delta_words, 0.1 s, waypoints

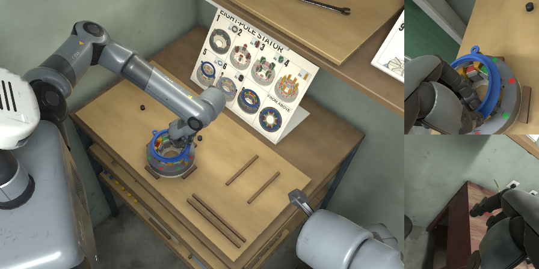R 252 705 240, 0 100 0, 95 0 31, 71, tips 17 -13 122, 29 105 124, 6 44 75, -13 40 67. L -57 1099 743, 15 99 -1, 99 -15 -1, 1, tips 17 -37 123, 24 -55 124, 6 -54 124, -14 -43 57. Base. Camera 1200, 0 82 57, 100 1 0

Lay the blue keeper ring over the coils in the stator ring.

R near 1t500500500i500501500m500500500r500500500 L left 1 down 6 tipaway 0 close 1t502489497i499506498m500506497r500500500 B500500500
